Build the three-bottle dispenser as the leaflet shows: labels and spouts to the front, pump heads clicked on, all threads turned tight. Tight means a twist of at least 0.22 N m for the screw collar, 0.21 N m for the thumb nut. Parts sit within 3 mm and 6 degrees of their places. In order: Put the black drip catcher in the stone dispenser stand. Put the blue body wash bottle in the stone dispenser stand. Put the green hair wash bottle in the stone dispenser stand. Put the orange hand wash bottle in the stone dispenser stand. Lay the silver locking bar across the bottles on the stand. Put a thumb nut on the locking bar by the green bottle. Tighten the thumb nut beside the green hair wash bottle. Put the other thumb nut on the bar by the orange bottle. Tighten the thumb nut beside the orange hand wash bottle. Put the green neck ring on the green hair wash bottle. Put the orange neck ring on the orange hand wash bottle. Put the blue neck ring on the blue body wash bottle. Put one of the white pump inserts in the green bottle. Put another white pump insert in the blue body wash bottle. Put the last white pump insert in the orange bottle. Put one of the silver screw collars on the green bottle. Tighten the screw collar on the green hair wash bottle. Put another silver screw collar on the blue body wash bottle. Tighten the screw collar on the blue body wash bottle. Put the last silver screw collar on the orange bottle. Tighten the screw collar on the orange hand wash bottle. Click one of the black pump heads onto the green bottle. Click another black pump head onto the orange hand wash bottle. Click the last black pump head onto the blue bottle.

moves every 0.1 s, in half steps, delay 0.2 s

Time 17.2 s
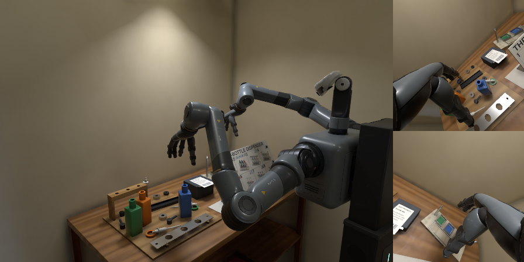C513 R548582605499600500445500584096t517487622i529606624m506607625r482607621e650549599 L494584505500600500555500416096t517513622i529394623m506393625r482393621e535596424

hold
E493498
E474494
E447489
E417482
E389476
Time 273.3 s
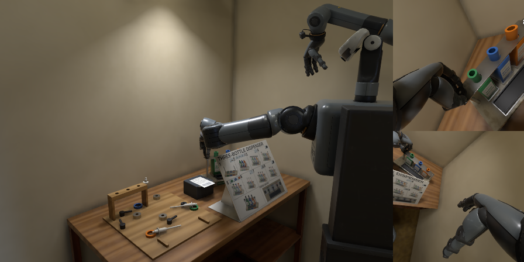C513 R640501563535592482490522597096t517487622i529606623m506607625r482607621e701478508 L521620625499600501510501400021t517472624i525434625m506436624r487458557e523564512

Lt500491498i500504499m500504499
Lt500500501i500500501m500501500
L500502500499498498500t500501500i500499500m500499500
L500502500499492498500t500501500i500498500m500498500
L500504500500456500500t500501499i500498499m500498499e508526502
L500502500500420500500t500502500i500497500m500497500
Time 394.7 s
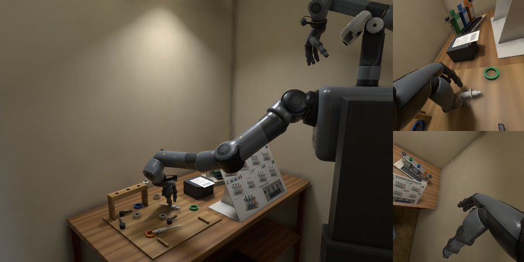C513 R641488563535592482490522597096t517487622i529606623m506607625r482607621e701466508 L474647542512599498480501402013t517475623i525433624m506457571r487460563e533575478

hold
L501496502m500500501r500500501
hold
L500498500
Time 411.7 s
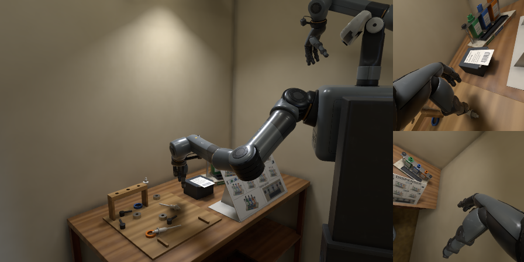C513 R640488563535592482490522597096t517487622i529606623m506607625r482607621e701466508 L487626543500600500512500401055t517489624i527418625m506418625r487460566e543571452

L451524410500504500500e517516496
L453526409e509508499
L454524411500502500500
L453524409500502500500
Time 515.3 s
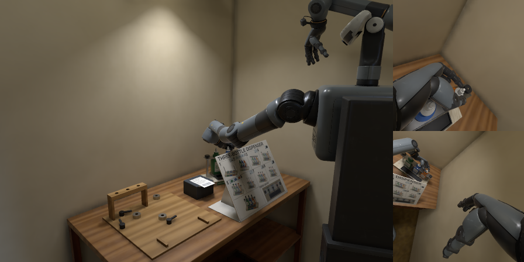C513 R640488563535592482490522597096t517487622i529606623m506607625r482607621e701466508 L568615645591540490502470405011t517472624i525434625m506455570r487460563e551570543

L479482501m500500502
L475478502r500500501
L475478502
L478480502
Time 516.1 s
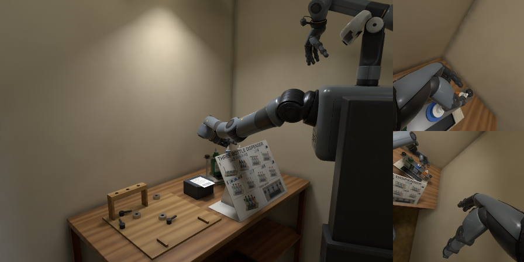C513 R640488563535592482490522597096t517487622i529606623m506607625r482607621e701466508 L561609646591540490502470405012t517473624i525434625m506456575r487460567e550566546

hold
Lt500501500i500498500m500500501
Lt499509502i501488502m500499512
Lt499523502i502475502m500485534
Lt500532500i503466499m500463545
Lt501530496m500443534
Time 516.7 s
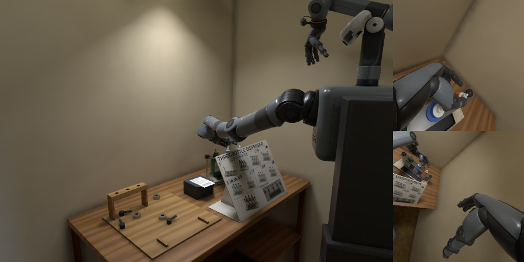C513 R640488563535592482490522597096t517487622i529606623m506607625r482607621e701466508 L561609646591540490502470405021t517479625i526426627m506456583r487460567e550565546

Li502485496m500459515
Lm500474501
Lm500488499
hold
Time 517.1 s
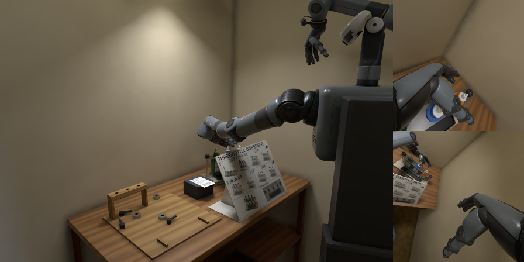C513 R640488563535592482490522597096t517487622i529606623m506607625r482607621e701466508 L561609646591540490502470405096t517511622i529396624m506402625r487460567e550565546

hold
L496466498500496507500t500488502i499510502m500507500e467502471
L488434493500492514500t500482502i499515502m500512500e443498444
L469424475503490519500t500483501i499515501m500512500
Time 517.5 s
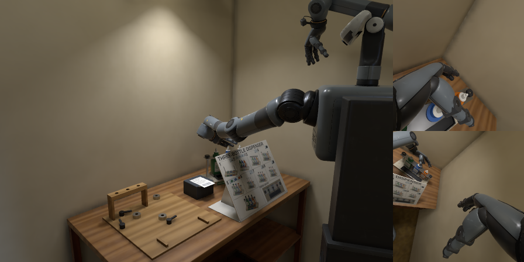C513 R641488563535592482490522597096t517487622i529606623m506607625r482607621e701466508 L561608646591540490503470405096t517512622i529395623m506393625r487460567e550565546

L447430458502490522500t500487500i499511500m500512500
L431458445501490523500i499510500m500512500
L422488441500490522500t500493500i499509500m500512500
L419512441500490522500i500504500m500505500
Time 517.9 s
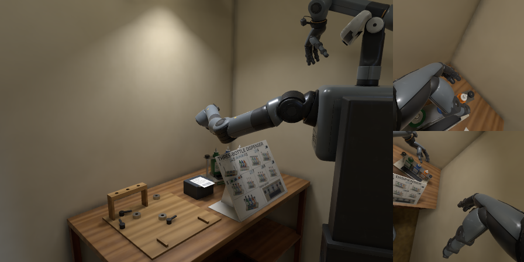C513 R640488563535592482490522597096t517487622i529606623m506607625r482607621e701466508 L552593639584554497514473405064t517492623i527413625m506409625r487460567e536563532

L419524441500490522500i500503500m500505500
L419534441500490522500t500497500m500501500
L422536441498490523500t499499500m500502500
L423538440498488523500t500498500i500502500e482488443
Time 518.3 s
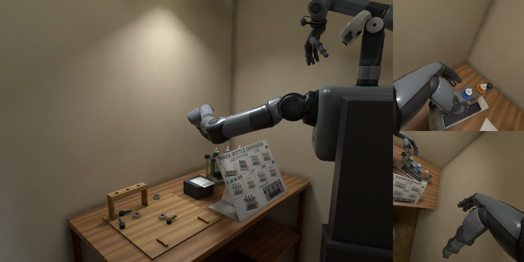C513 R640488563535592482490523597096t517487622i529606623m506607625r482607621e701466508 L534597627573568504527476407051t517487623i527420625m506419625r487460567e527559516

L424540442498488523500t499500500i500500499m500502500e486488445
L424540442496490524500m500501500e489488450
L424542442495490522500t500501500i500499500
L425542443495490522500
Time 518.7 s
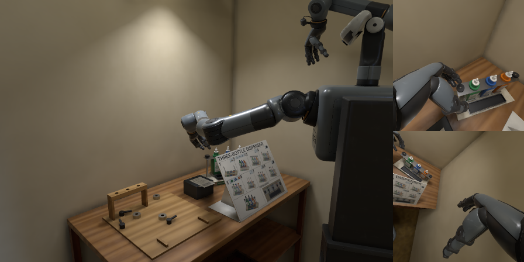C513 R640488563535592482490522597096t517487622i529606623m506607625r482607621e701466508 L517606614560580508539481410048t517485624i526421624m506420625r487460567e523557503

L424540442495490522500
L425540443494490523500
L424542442494488523500
L425542443494488523500
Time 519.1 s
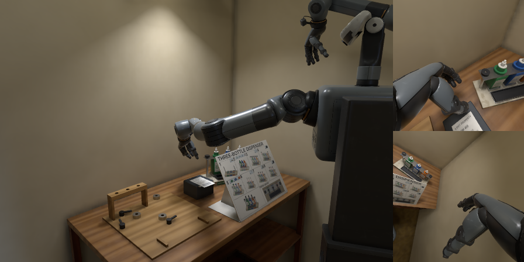C513 R640488563535592482490522597096t517487622i529606623m506607625r482607621e701466508 L499615601545589510548485414049t517486624i527420625m506420625r487460567e522556494

L425540443494490523500
L425542443494490523500
L424542442494488523500
L425540443491488523500e501500490
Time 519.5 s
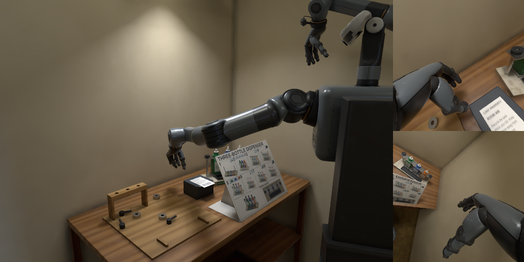C513 R640488563535592482490522597096t517487622i529606623m506607625r482607621e701466508 L482624589528596508557490419049t517486624i527420625m506420625r487460567e522556488

L425542443491488523500e503502493
L426542445491490523500
L431540449491490520500
L449538462494492516500
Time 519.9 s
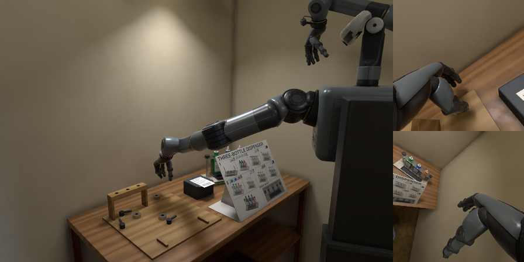C513 R640488563535592482490522597096t517487622i529606623m506607625r482607621e701466508 L464634576511599504566496425049t517486624i527420625m506420625r487460567e523557485

L468532476496496512500
L485518488
L496506498
L500500500500498500500
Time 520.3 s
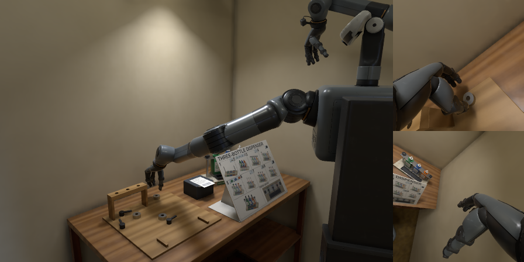C513 R640488563535592482490522597096t517487622i529606623m506607625r482607621e701466508 L454641568500600500569500428049t517486624i527420625m506420625r487460567e524561487

hold
hold
L503522498
L507542496
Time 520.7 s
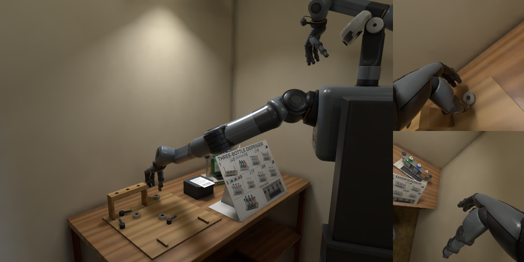C513 R641488563535592482490522597096t517487622i529606623m506607625r482607621e701466508 L453642569500600500570500428049t517486624i527420625m506420625r487460567e524561487

L506546498
L503540501
L502534499
L502524499
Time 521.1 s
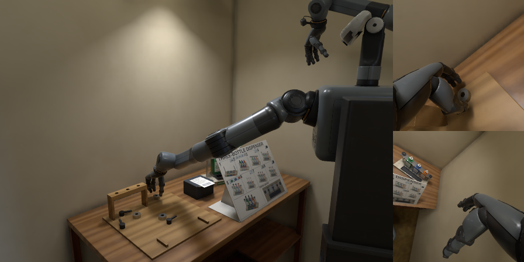C513 R640488563535592482490522597096t517487622i529606623m506607625r482607621e701466508 L454650568500600500570500428049t517486624i527420625m506420625r487460567e526565489

L502512499
hold
L500500500
hold
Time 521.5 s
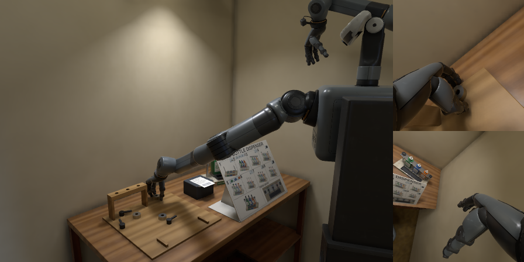C513 R640488563535592482490522597096t517487622i529606623m506607625r482607621e701466508 L454654568500600500570500428050t517486624i527420625m506420625r487460567e528568492

hold
L500502500
L500504500t500499500
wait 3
L499500498t500497500i500503500m500503500
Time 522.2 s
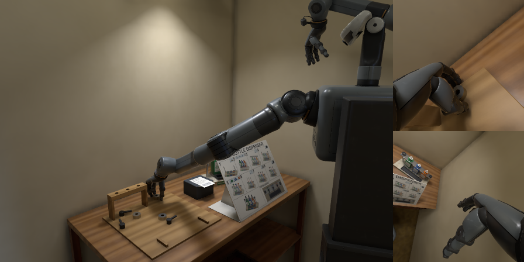C513 R641488563535592482490522597096t517487622i529606623m506607625r482607621e701466508 L454654568500600500570500428050t517486623i527420625m506420625r487460567e528569493

L499494498t500491500i499508500m500508500
Lt500498500i500501500m500501500
L500496500t500494499i500503499m500503499r500500499
Lt501492499i500504499m500504499r500500497
Lt500499500i500502500m500502500r500500501
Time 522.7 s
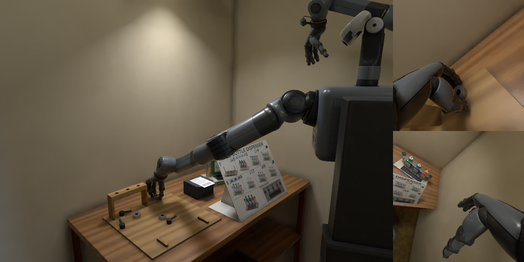C513 R640488563535592482490522597096t517487622i529606623m506607625r482607621e701466508 L454654568500600500570500428039t517481624i526426625m506425625r487460567e528568492

Lt500498501i500503501m500504501r500500501
Lt500499501i500503501m500504501
Lt500496500i500502500m500502500
Lt500491498i500503499m500503498r500500497
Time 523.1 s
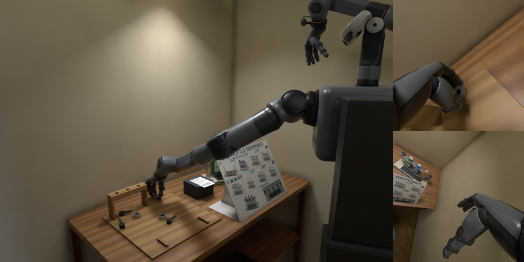C513 R641488563535592482490522597096t517487622i529606623m506607625r482607621e701466508 L454653568500600500570500428034t517478623i526428625m506427625r487460566e527568492

hold
Li500503499r500500497
Lt501494499m500504499r500500497
L500496500t501493499i500505499m500506499r500500497
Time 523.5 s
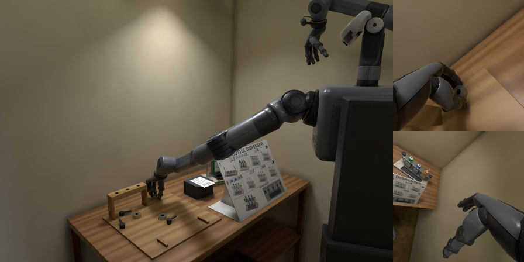C513 R640488563535592482490522597096t517487622i529606623m506607625r482607621e701466508 L454653568500600500570500428029t517475623i526430625m506429624r487460564e527568492

L500490500r500500497
L500474500500498500500
L501456502500494500500t501491498i500503500r500499497
L506432506500486500500
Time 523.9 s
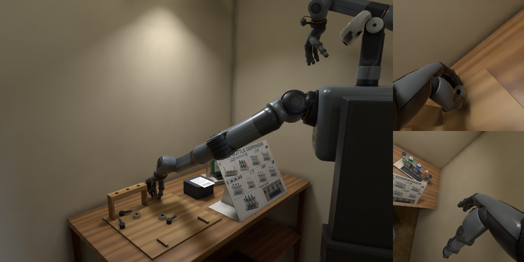C513 R640488563535592482490522597096t517487622i529606623m506607625r482607621e701466508 L454653568500600500570500428029t517475623i526431624m506430624r487460561e527568491

L518414512500480500500
L533410526500476500500t501491498i500504499r500499499
L547418539500474500500t501490498r500499499
L558430549500474500500t501491498r500499499
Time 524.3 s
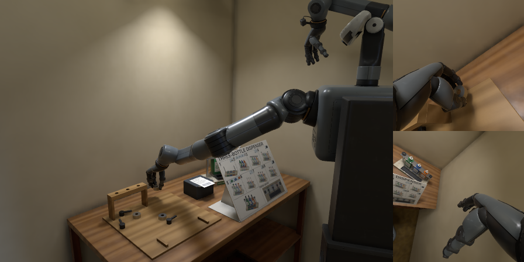C513 R640488563535592482490522597096t517487622i529606623m506607625r482607621e701466508 L456639569500600500576500435029t517475623i526430625m506429625r487459558e525563484

L566444555500474500500e496496517
L573454562500474500500
L577462564500476500500
L580466565500476500500
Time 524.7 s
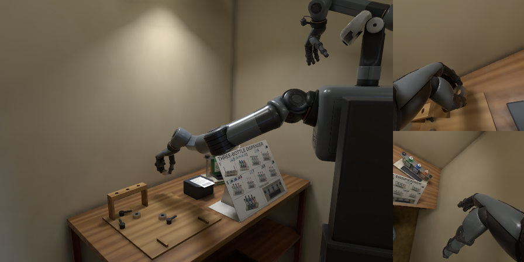C513 R641488563535592482490522597096t517487622i529606623m506607625r482607621e701466508 L468623579500600500588500452029t517475623i526430625m506429625r486457557e525561484

L582470564499474498500e503508564
L583474566499474498500e506506572
L581476567498476501500e512508578
L581478567498476501500e518510583
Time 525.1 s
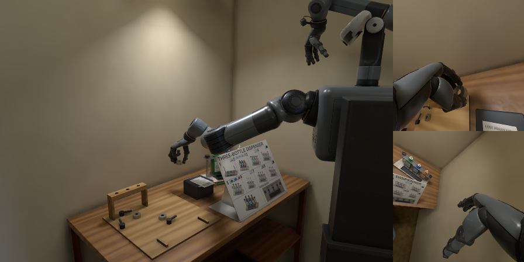C513 R640488563535592482490522597096t517487622i529606623m506607625r482607621e701466508 L486616593500600500595500470029t517475623i526430625m506429625r486457557e525563495

L580478565500476500500
L582478564500476500500
L583478566500474500500
L583478566502474499500
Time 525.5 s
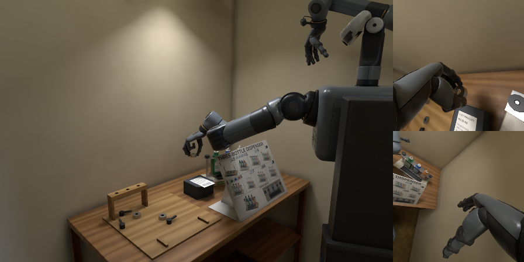C513 R640488563535592482490522597096t517487622i529606623m506607625r482607621e701466508 L503611607499600500599501488029t517475623i526430625m506429625r486457557e529565513

L582478564499476498500
L578478562499478498500
L572480556500480500500
L552492540501486502500
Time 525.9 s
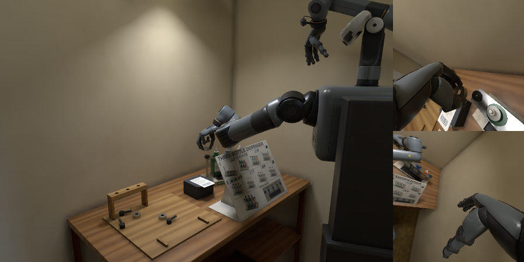C513 R640488563535592482490522597096t517487622i529606623m506607625r482607621e701466508 L521607621500600500600500509029t517475623i526430625m506429625r486457557e540568534

L531504523503492501500
L513506509502496499500
hold
hold
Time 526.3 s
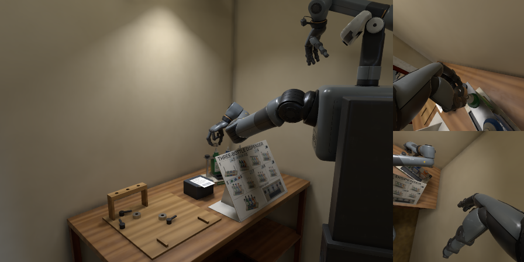C513 R641488563535592482490522597096t517487622i529606623m506607625r482607621e701466508 L533605631500600500598500520029t517475623i526430625m506429625r486457557e551567546

hold
L504504502
L507510503e501498502
L506510501e499498503
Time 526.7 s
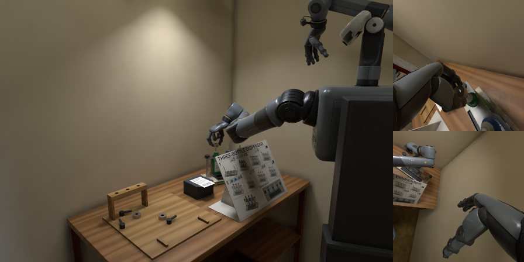C513 R640488563535592482490522597096t517487622i529606623m506607625r482607621e701466508 L533605631500600500598500521029t517475623i526430625m506429625r486457557e552567546

L503510501
L500528500
L500544500
L502536499
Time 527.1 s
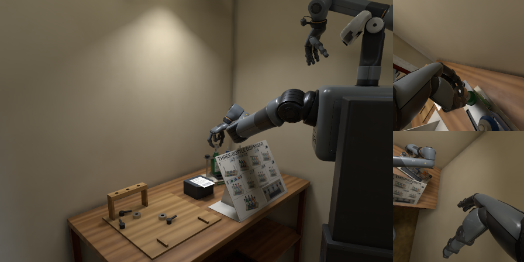C513 R641488563535592482490522597096t517487622i529606623m506607625r482607621e701466508 L534607632500600500598500521029t517475623i526430625m506429625r486457557e552567547

L500516500
L501506502
hold
Lt500490498i500505499m500506498
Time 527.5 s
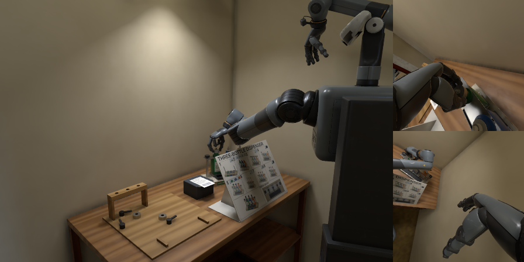C513 R640488563535592482490522597096t517487622i529606623m506607625r482607621e701466508 L534614631500600500598500521029t517475623i526430624m506429625r486457557e554569546

L501504502t500489498m500507498
hold
hold
L500504500500530500500t501487497i500506499m500508498
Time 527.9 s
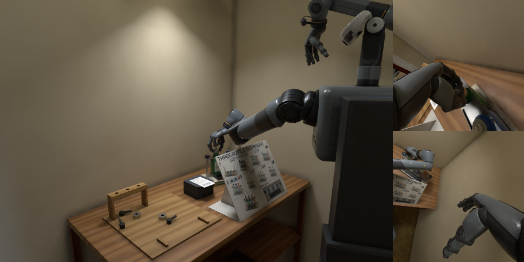C513 R640488563535592482490522597096t517487622i529606623m506607625r482607621e701466508 L534614632500600500598500521028t516474623i526430624m506429624r486457557e554569546

L500504500500560500500t502484496i499508498m500509497
L499504498500572500500m500510497
L499504498500574500500e439486442
L498504501499572498500t502483495
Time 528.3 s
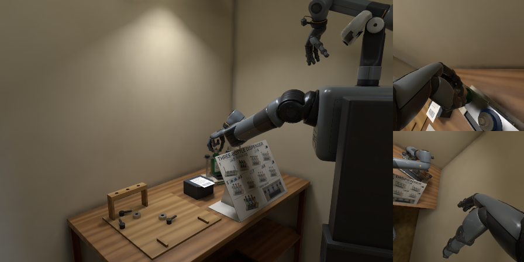C513 R641488563535592482490522597096t517487622i529606623m506607625r482607621e701466508 L534614631500600500600500492028t516474623i526431624m506429624r486457557e548570541

L498504501499572498500
L497504499500574500500
L497504499500574500500
L496504500500572500500e461462458
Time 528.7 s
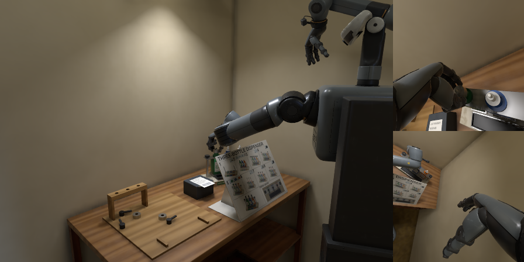C513 R641488563535592482490522597096t517487622i529606623m506607625r482607621e701466508 L535614631500600500581500441028t517475623i526431624m506430624r486457557e537566529

L496504500500572500500
L496504500500574500500
L496504500499572498500
L494504499497574499500
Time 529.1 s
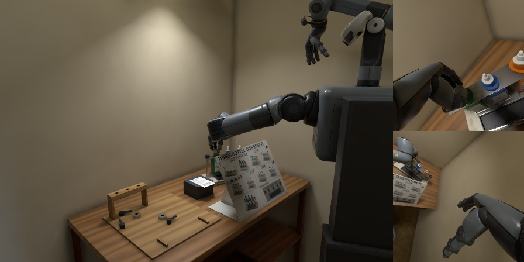C513 R641488562535592482490522597096t517487622i529606623m506607625r482607621e701466508 L535614631500600500538500408028t518475623i525431624m506431624r486457557e528559520

L494504499500568500500
L496504500500542500500
L496504500500516500500
hold
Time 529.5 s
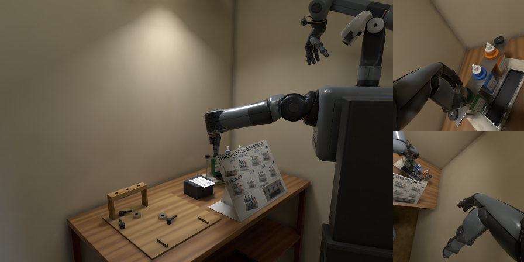C513 R641488563535592482490522597096t517487622i529606623m506607625r482607621e701466508 L535614630500600500489500401028t518475623i526431624m506431624r486457557e525551519

hold
Lt499487497i500505499m500506498
L496504500500498500500t500495499i500502499m500502499
Lt500501500i500499500m500499500
L497504502498494501500t500501500i500499500m500499500
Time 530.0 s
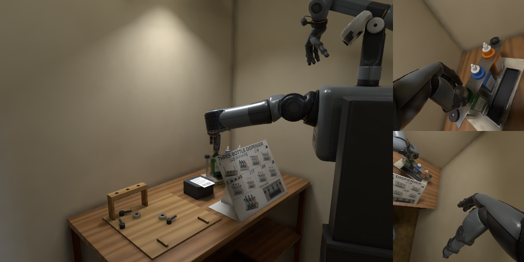C513 R641488563535592482490522597096t517487622i529606623m506607625r482607621e701466508 L535614630500600500486500401028t518475623i526431624m506431624r486457557e525550519

L497504502498462501500t500502500i500498500m500498500e507532493
L498502501500430500500t500502500i500498500m500497500
L500500500502410499500t500503500i500497500m500497500
L501496502503400501500i500497500
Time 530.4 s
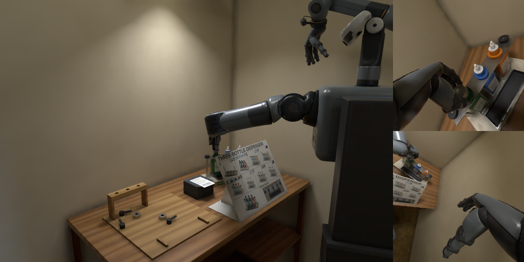C513 R640488563535592482490522597096t517487622i529606623m506607625r482607621e701466508 L534615630500600499506499400033t518478623i526428624m506428624r486457557e526553518

L504498502502396503500i500499500m500499500
L504498502501394502500m500499500r500501503
L504498502501394502500t499501500i500500501r500501505
L503498501499396503500i500499500r500501505e569522581
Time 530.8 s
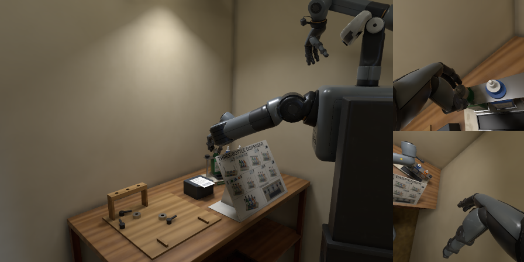C513 R640488563535592482490522597096t517487622i529606623m506607625r482607621e701466508 L534615631501600500572499431038t518480623i526426624m506426624r486457557e532564523

L503498501499398503500t499501500i500499500m500499500r500501505
L503496501499398503500r500501505
L504498500498402501500
L504496500498412501500e579472578
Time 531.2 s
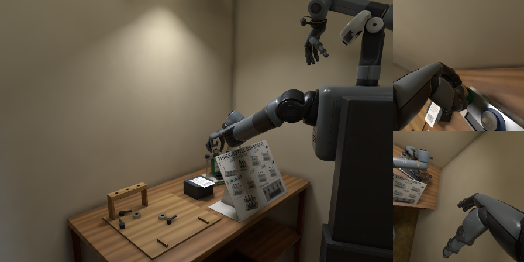C513 R640488563535592482490522597096t517487622i529606623m506607625r482607621e701465508 L534615631500600501600499503040t517481623i526425624m506425624r487459563e546570539

L503498498498444501500r500500501
L501498497498480501500
L501498497500496500500
hold
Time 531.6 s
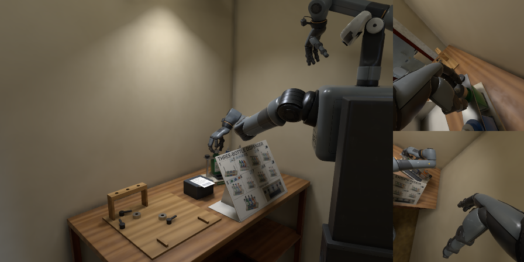C513 R641488563535592482490522597096t517487622i529606623m506607625r482607621e701466508 L534615631500600500585500553040t517481623i526425624m506425624r487460566e562566554

Lt500498500i500502500m500502500
Lt500495500i500504500m500504500
Li500504500m500504500
Lt500496500i500504500m500504500
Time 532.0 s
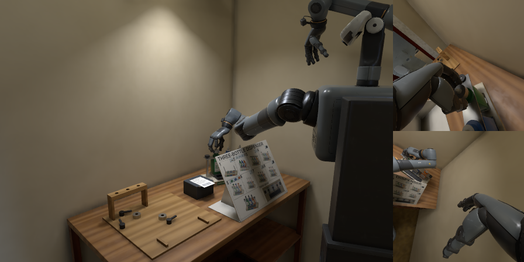C513 R640488563535592482490522597096t517487622i529606623m506607625r482607621e701466508 L534615631500600500585500553038t517481623i526426624m506426624r487460566e563566555

Lt500497500i500499500m500504500
Lt500501500m500504500
Li500501500m500499500
Lt500493499i500504500m500502500r500500499
